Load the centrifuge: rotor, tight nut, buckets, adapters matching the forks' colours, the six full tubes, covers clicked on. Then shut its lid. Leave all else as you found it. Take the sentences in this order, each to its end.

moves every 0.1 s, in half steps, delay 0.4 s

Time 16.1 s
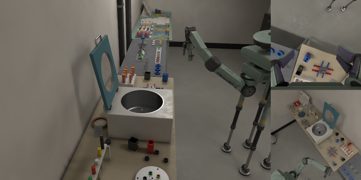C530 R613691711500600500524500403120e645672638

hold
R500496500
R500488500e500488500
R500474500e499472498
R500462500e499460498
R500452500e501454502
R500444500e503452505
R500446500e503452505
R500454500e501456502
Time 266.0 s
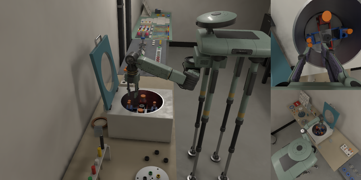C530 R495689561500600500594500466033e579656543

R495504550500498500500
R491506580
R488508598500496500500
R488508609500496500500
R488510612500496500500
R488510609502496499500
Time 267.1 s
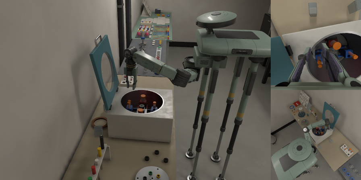C530 R492692596500600500595500470033e564653551

R487510608501496502500
R488508609501496502500
R489508607500496500500
R488508609500496500500
R488510609501496502500
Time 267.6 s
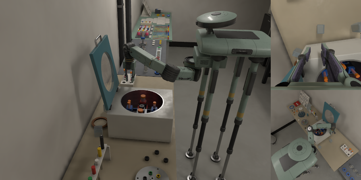C530 R489695625500600500597500474033e549650563

R488510609503496501500e441516572
R487510608503496501500e443524576
R487510610
R488508609500496500500
R488508609
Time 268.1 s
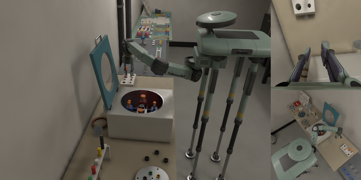C530 R486697654500600499597500478033e534649582

R488510609501496502500
R488510609501496502500
R489508607501496502500
R487508608501496502500
R487510610501496502500
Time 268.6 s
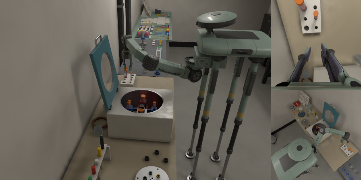C530 R483699683501600500598499481033e523651607

R487510608501496502500
R489512607501496502500
R487516603501496502500
R488528586
R492534556
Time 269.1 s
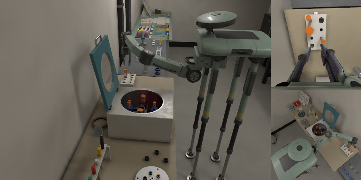C530 R480702712501600500599499485033e520655635

R494528529
R495512508
R499504498
R499502498
R500502500
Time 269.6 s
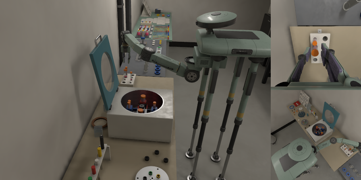C530 R478708733501600500599499487033e524661657

hold
R500500500500498500500
hold
hold
R501514497
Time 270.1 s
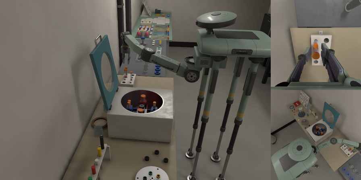C530 R478709734500600500599500487033e523661657

R500530496
R497544495
R498548497
R499544498
R500536500
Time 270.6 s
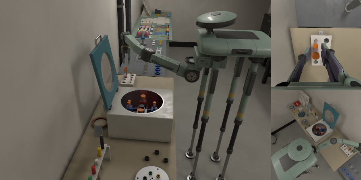C530 R478711733500600500599500488033e523662656

R499520498
hold
hold
R501500502500500500475
hold
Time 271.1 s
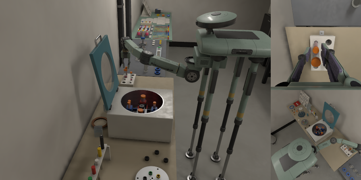C530 R478722733500600500599500488033e521666654

R500500500
hold
hold
hold
hold
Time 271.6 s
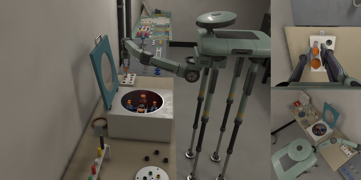C530 R478722733500600500599500488021e521667654

hold
R500474500
R500446500
R500416500
R502400499
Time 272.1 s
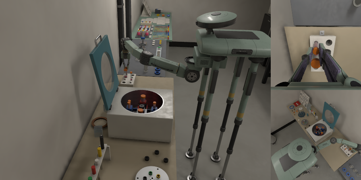C530 R478722733500600500599500488018e521667654

R503388493
R508392482500502500500
R515416451
R523440421500502500500
R529464399499504498500
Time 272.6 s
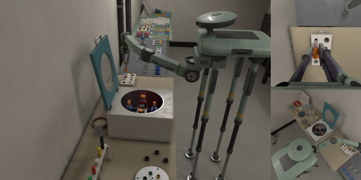C530 R478704733500600500599500488018e525657657

R533478392499504498500
R535484391499504498500
R535484391499504498500
R533486392498504497500
R532486390499504498500
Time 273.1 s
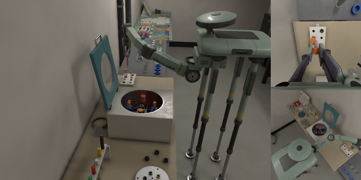C530 R483686715499600500599501485018e523647633

R533484392499504498500
R535484391499504498500
R535484391
R532484390499504498500
R534484389
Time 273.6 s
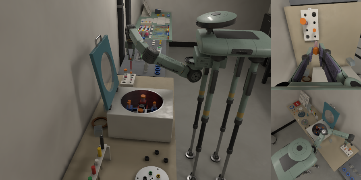C530 R491682687499600500598501481018e528643604

R535486391499504498500
R533484392499504498500
R533484392499504498500
R533484392501504497500e563514425
R533486392499504498500
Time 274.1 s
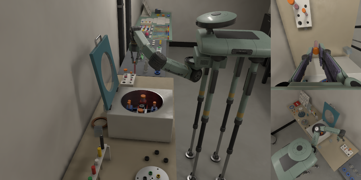C530 R500677658499600500598501478018e540643578

R534484389499504498500
R534484389499504498500e586500442
R534486389499504498500e597490447
R535486391499504498500e603486455
R535488391499504498500e596496462
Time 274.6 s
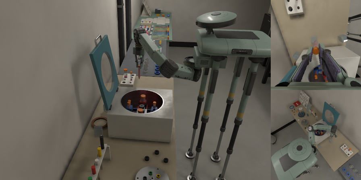C530 R509673630499600500597501475018e556648559

R532492390499504498500e589506466
R533494392500504500500e588508471
R533496394500504500500e585504479
R533498392e585500487
R533500392497504499500e581500491
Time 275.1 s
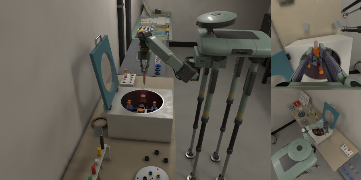C530 R517669601500600500596500471018e581647547

R534502393497504499500e571504495
R534504396499504498500e566504498
R526516415500502500500e556504500
R518528440498502501500e538508498
R508526470e523504500
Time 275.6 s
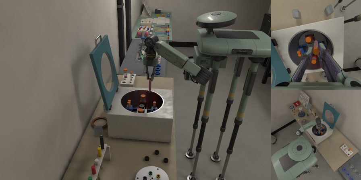C530 R526668573500600500595500467018e603648543

R503514489e514494503
R500504500e505490504
Re504496502
hold
hold
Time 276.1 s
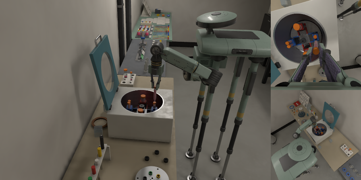C530 R531673557500600500594500466018e612649542

hold
hold
hold
R500522500
R500542500498500501500
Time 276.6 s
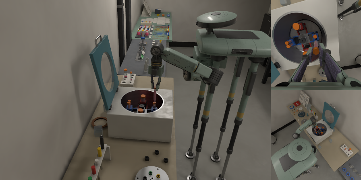C530 R531673557500600500594500466018e613648543

R498554501
R499558503497500502500
R501562502e512524493
R500562500e519506500
R500564500e521498504
R500566500e514506501
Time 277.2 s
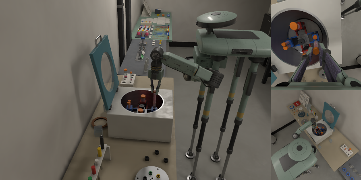C530 R531684557499600498594500466018e614654541

R500560500
R500550500500500500500
R500538500
R500528500
R500514500
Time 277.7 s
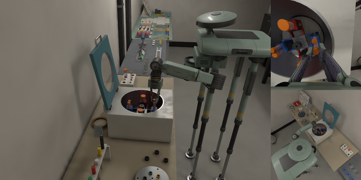C530 R531701557499600498594500466018e618656540

R500504500
hold
hold
hold
R500502500500500500515
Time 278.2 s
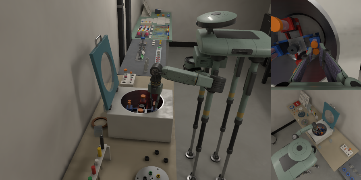C530 R531706557499600498594500466018e619659540

hold
hold
hold
hold
hold
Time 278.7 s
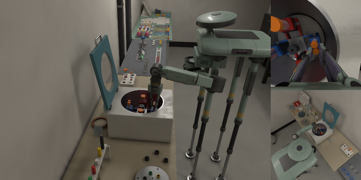C530 R531707557499600498594500466022e619659539

hold
hold
hold
hold
hold
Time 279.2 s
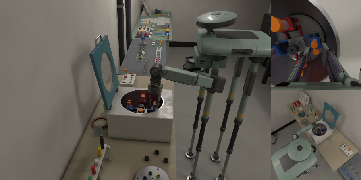C530 R531707557499600498594500466033e619659539

hold
R499476503500502500500
R495452512500506500500
R485444534500518500500
R475456556500528500534
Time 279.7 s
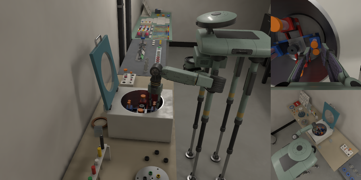C530 R531707557499600498594500466033e619659539

R472474570501536497500
R469488577501540497500
R467496578502540499500
R468498575500538500500e439490504
R469498577500540500500e437490507
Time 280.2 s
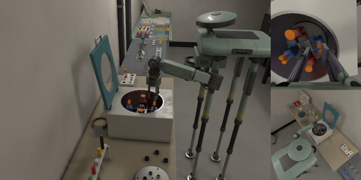C530 R527696567499600498586500449036e611654540

R471498576502540499500e433494509
R469500577502540499500
R467498578502540499500
R469498577500538500500
R469498577500538500500
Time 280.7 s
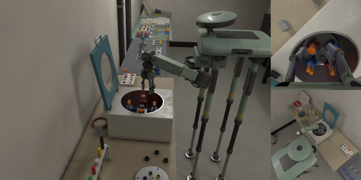C530 R519695588499600498562499422067e594652541

R470500574502538499500
R470504574503540501500
R472518570503540501500
R473534565500538500500e440512524
R475552556500538500500
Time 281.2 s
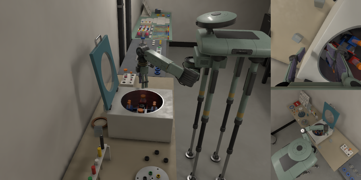C530 R511694608500600498531499405067e574652547

R478568553500540500500
R482582548503540501500
R483588542503538501500
R487580533503528501500
R490568522500518500500
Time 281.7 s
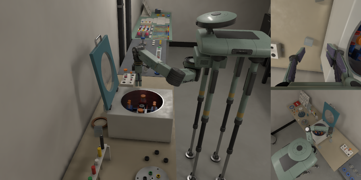C530 R504705624500600499496499400067e558657553

R496542509500508500500
R499518503
R500506500
hold
hold
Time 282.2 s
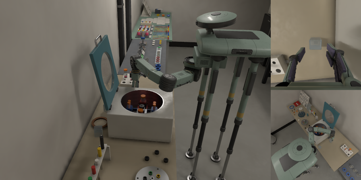C530 R501724632501600500473500404067e549667556

hold
R500518500
R500540500
R500554500500498500500
R500556500
R500552500
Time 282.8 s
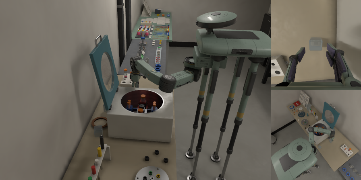C530 R501725632500600500473500404067e549668556

R500544500
R500526500
hold
hold
R500498500500500500473
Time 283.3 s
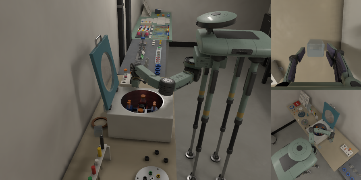C530 R501738632500600500474500403067e548675555

hold
hold
hold
hold
hold
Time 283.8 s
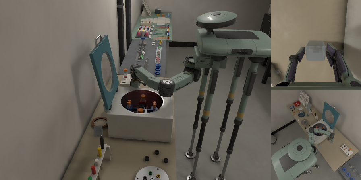C530 R501740632500600500474500403063e548675555

hold
hold
hold
hold
R500476500
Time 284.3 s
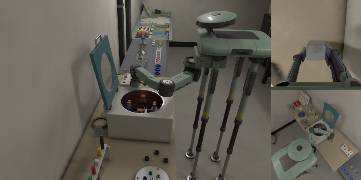C530 R501740632500600500474500403052e548675555

R500448496501496502500
R500418488500488500500
R502404480500482500500
R503394473500474500500
R503394466500468500500
R504396463499466498500
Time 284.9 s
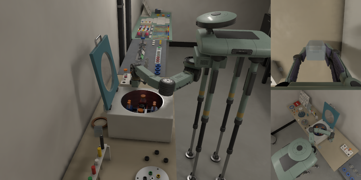C530 R501733631500600500476500403052e550671555

R503398461499464498500
R502400457499462498500
R504406451500462500500e541446499
R505426441500462500500
R505444430500460500500
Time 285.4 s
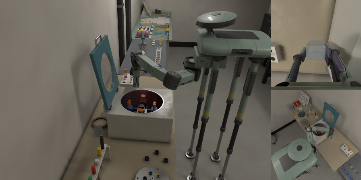C530 R502706623500600500502500400052e558657553

R505466418499460498500
R505482411500460500500
R508490407500460500500
R508492407500460500500
R506492408499462498500
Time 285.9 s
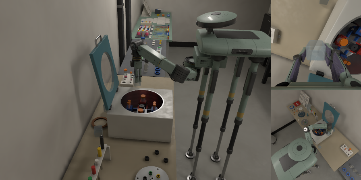C530 R502686608500600500537501407052e570648550

R506494408499462498500
R506494408500460500500
R508494407498460501500
R507492405498460501500
R506492408499462498500
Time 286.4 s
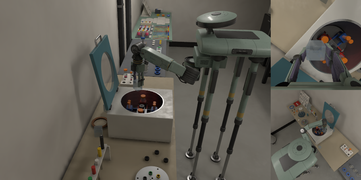C530 R504683584500600501567500426052e583648545

R507492410499462498500
R507494410498462501500
R507494410498460501500
R507498410498462501500
R505512427497470499500
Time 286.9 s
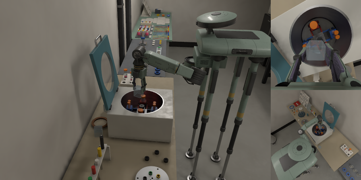C530 R505681560500600501589500454052e590648544

R503524447500478500500
R500522472500488500500
R501514490
R500506500
hold
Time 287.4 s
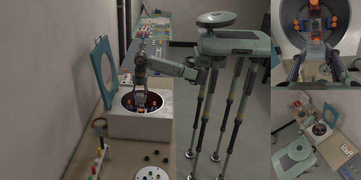C530 R507682538500600501599500484052e593649543

hold
hold
hold
hold
hold
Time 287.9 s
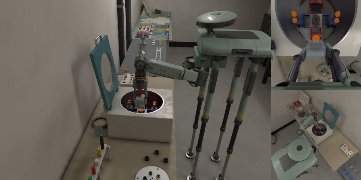C530 R507685536500600501599500488052e593650542

R501502502
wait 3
R502512511
R503526521
R504536526
R503538524
R500536516
R500528504
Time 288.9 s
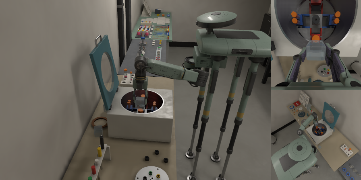C530 R507687537500600501599500488052e594651542

R500516500
hold
hold
R500520500
R500538500
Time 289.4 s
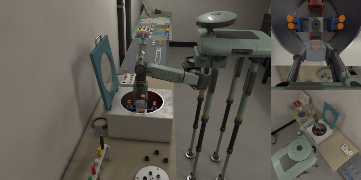C530 R508695541500600501599500488052e596655540

R500544500
R500538500
R500534500
R501528502
R501516502
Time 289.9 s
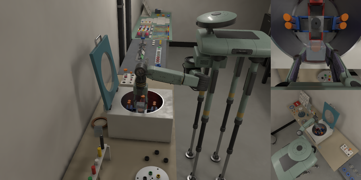C530 R508701541500600501599500487052e596658539

R500506500
hold
hold
hold
R501508502
